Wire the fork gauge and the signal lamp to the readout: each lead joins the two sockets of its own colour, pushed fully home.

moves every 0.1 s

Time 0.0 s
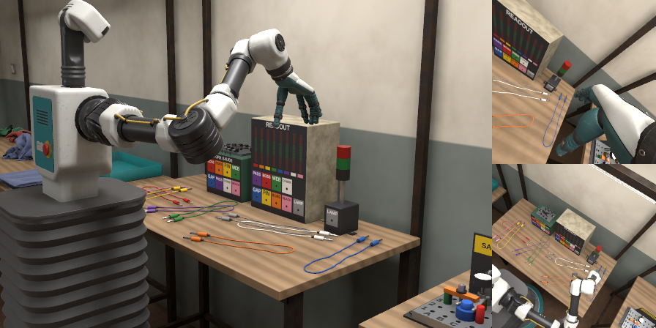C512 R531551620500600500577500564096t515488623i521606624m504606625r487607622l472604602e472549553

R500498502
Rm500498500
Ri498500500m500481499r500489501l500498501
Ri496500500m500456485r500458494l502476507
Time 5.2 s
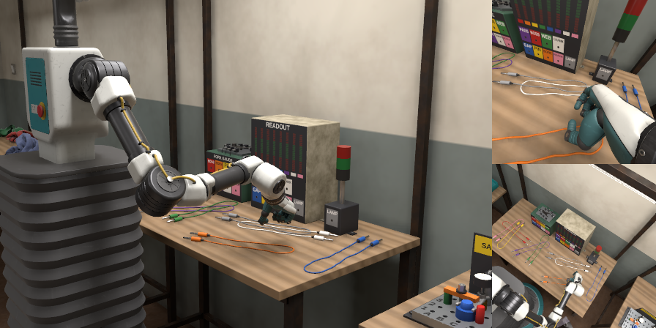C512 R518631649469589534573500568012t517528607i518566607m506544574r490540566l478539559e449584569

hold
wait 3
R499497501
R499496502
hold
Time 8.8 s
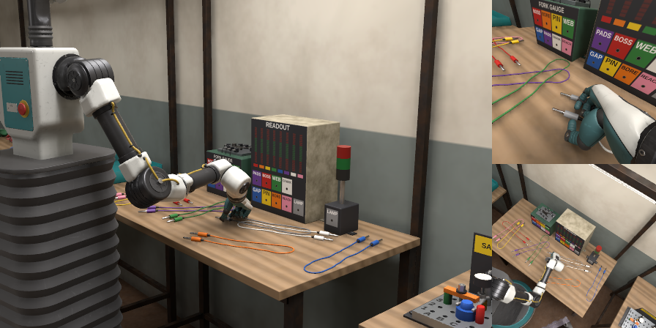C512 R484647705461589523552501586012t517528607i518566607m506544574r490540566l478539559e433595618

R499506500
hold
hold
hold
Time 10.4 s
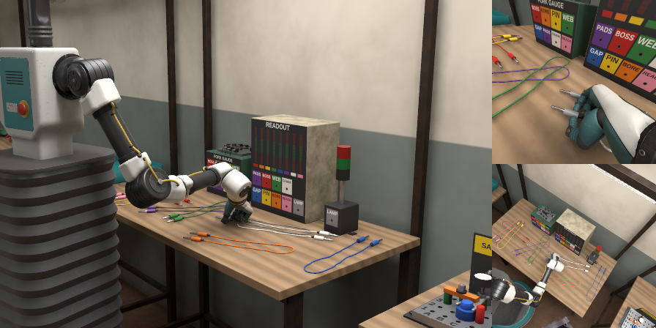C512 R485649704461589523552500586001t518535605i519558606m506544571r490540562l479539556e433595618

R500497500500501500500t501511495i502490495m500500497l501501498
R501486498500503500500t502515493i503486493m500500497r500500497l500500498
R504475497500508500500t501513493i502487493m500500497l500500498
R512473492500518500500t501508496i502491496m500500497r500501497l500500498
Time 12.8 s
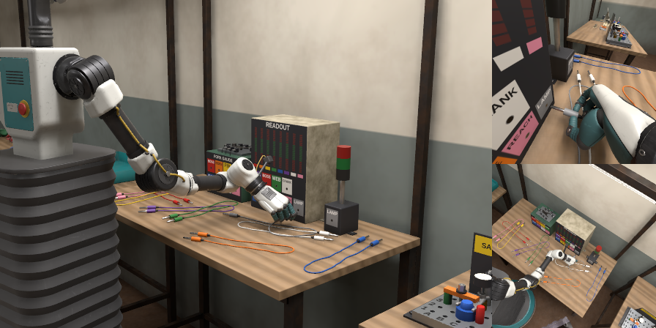C512 R534642691537587532564500424001t518535606i518557607m506545563r490543556l478541551e434594648

Ri501494497
hold
hold
hold
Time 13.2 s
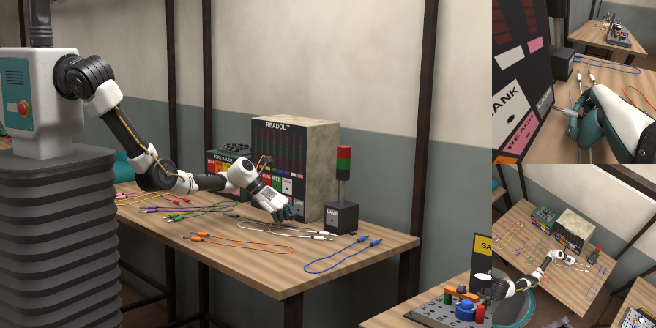C512 R534642692537587532565500424002t518535606i518558607m506546562r490544555l478542550e434594649

hold
R498498499
hold
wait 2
R500498500
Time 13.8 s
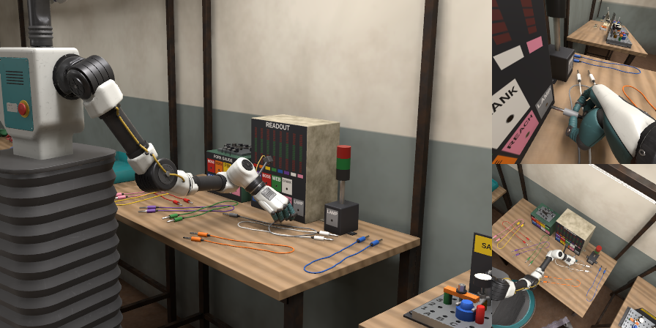C512 R534642692537587532565500424002t518535606i518558607m506546562r490544555l478542550e434594648

R501497501499500499500
R503497502
R503498503
R502497503
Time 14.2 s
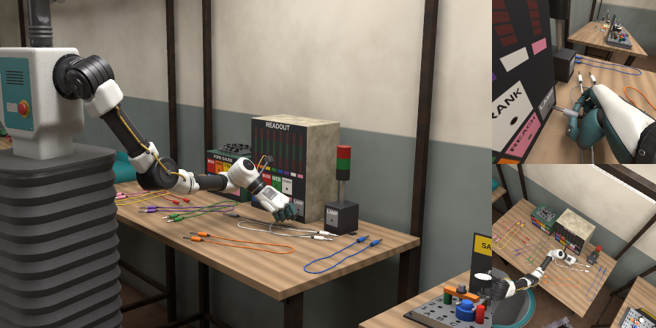C512 R535642692538587531565499424002t518535606i518558607m506546562r490544555l478542550e435593650

R500495502
R499493502
R498493503t501508497i502492495m500499501r500500501l501499501
R498494503t501509496i502490494
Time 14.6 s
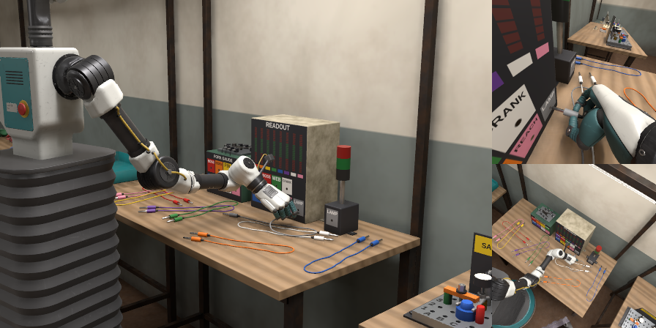C512 R535641693538587531564499424002t518535605i518558607m506546562r490544555l478542550e435593650

R499494503t501511495i502489493
R500495503t502513494i503488493
R502496504t502514493i503486492
R503497505t503515492i501485490
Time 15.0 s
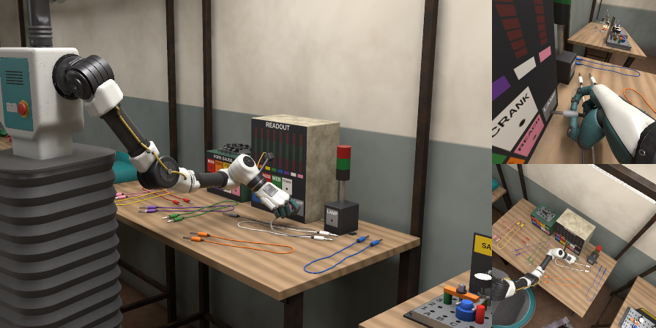C512 R536639693538587531564499423001t516535606i525557608m506545563r490543556l478541551e435592651

R502498504t504517491i497485491
Ri502484491
hold
hold
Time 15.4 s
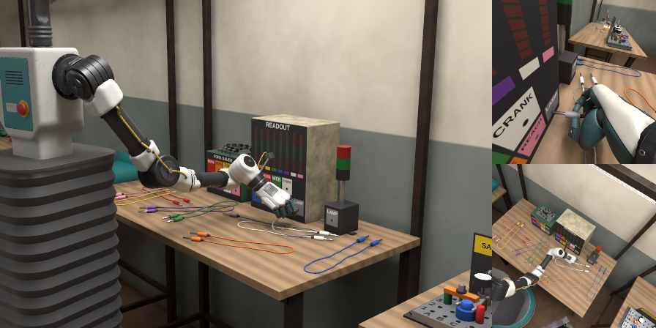C512 R536640694538587531565499424001t514535606i518557607m506545563r490543556l478541551e436592652

R496498498
R492497495
R492498494
Rt503513493i503488493r500500499
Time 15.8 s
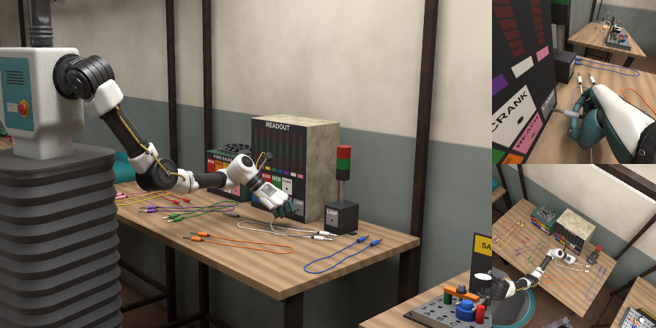C512 R534639693538587531565499424001t516535606i518557608m506545563r490543556l478541551e434594649

Rt502508496i502492496m500501499l500501499
Ri502493496
hold
hold
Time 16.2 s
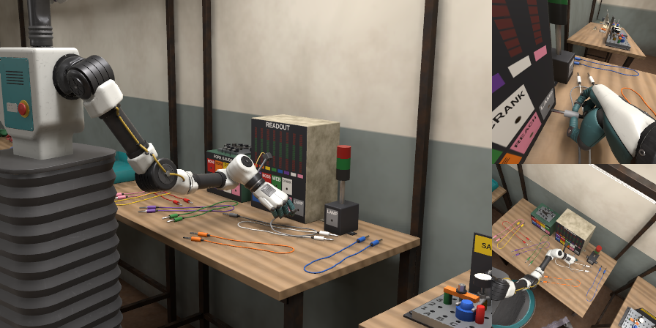C512 R534639692538587531565499424002t516534606i520557608m506546562r490543555l478542550e434594649

R500499499502500498500
R500500498504500497500
R499500497503500497500
R499498499
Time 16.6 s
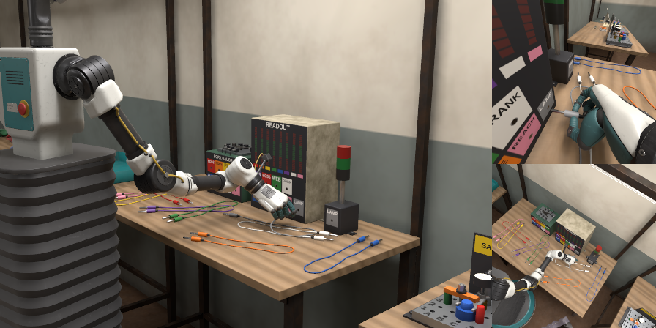C512 R534640692541585534565500424002t516534606i520557608m506546562r490543555l478542550e433595647

hold
hold
hold
R500498499
R501498499
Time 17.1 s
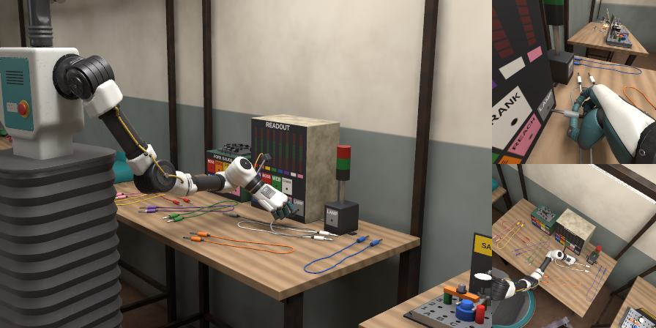C512 R534640692541584535565500424002t516534606i520557608m506546562r490543555l478542550e433595647

R502498499
R503498501
R503498503t500508496i500492495m500499501l500499501
R502498503
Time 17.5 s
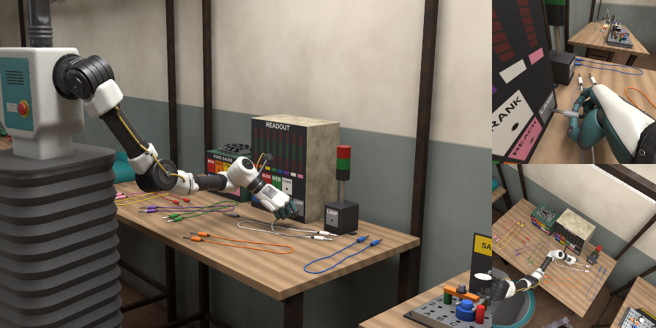C512 R536640692541584535565500424002t516534606i519557608m506545562r490543555l478542550e434594648

R501498503
R500498504
R499497505
R499497506501500500500t502509496i502490495
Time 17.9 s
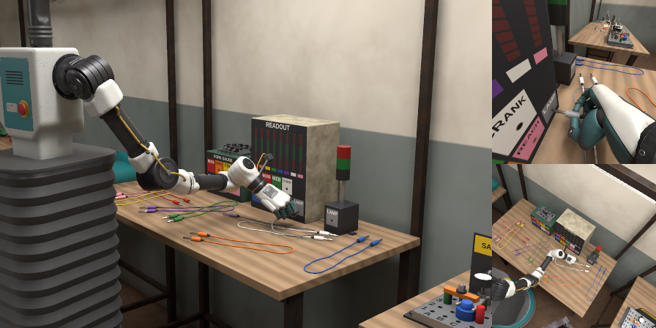C512 R536640693541584534564500423001t515535606i518558608m506545563r490543555l478541551e435593649

R500497506t503511495i503488493
R500499501500500500500t505514493i503487492
Ri501486492
R500499499t505515492
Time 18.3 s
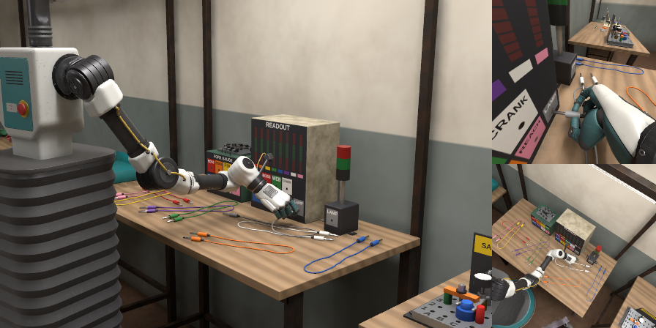C512 R536640694541584535564500423001t515535606i518557608m506545563r490543556l478541551e435593650

hold
hold
hold
Rt504513494i503488493
R500498501
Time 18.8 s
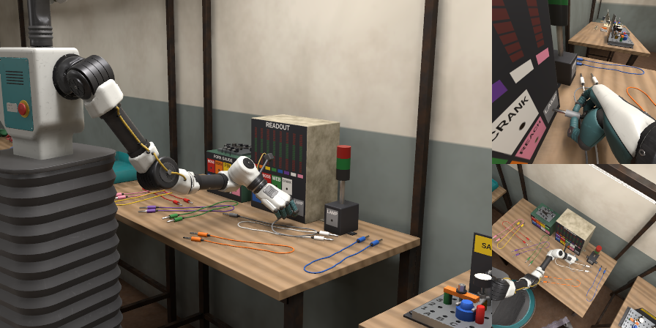C512 R537640694541584535564500423001t515535606i518557608m506545563r490543556l478541551e435593650

R501497503500501500500t504513493
R503497505500502500500t504515493i503487492
R504498506500503499500t504516492i503486491
R505497508501503499500i503485491
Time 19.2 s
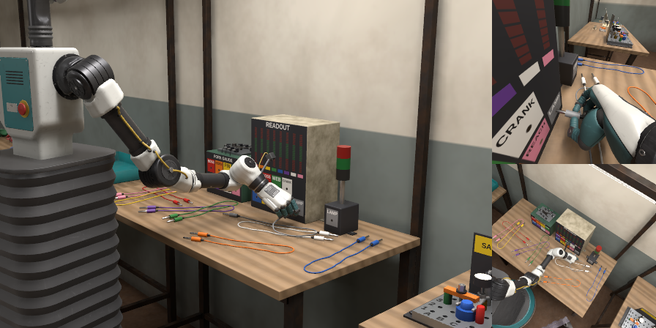C512 R538640695542584533562500422001t515535606i518557608m506545563r490543556l478541551e436591653

R506497509501503499500t505519489i504483489
R509496511501503500500t506521487i504480486
R511497512500502500500t507524485i505478484
R511498511t507526483i506476482
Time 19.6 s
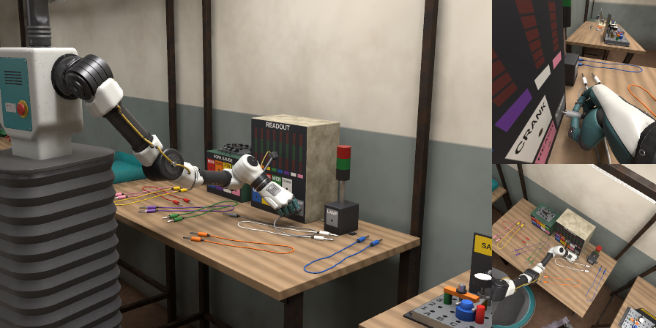C512 R540639697543584532559500419001t513535605i519557607m506545563r490543556l478541551e439588658

R511497512t508527482i506476481
R513497513
R513497514t509526483
hold
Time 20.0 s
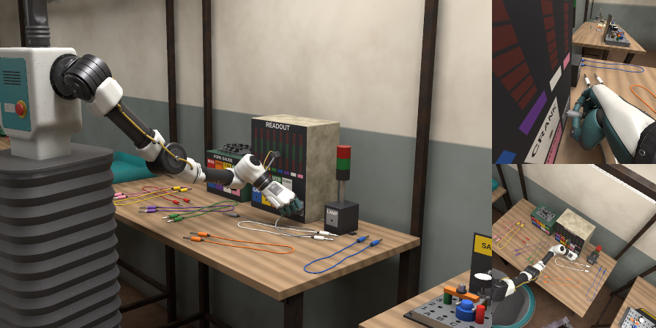C512 R542639700544584532558500419000t512536604i518557607m506545563r490543556l478541551e441584662

R506496508
R506496507501499499500
hold
hold
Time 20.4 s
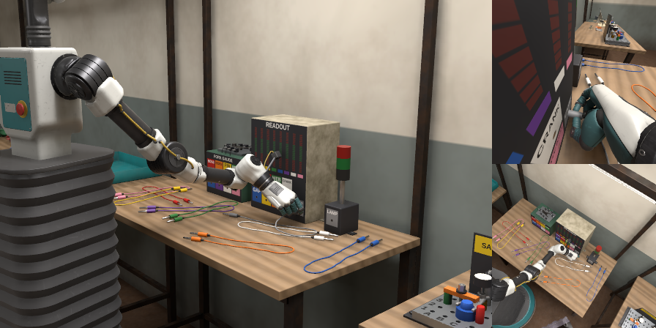C512 R542639700544584532558500418000t512536604i518558607m506545563r490543556l478541551e441584662

R507496508
R508496509
hold
R508496509
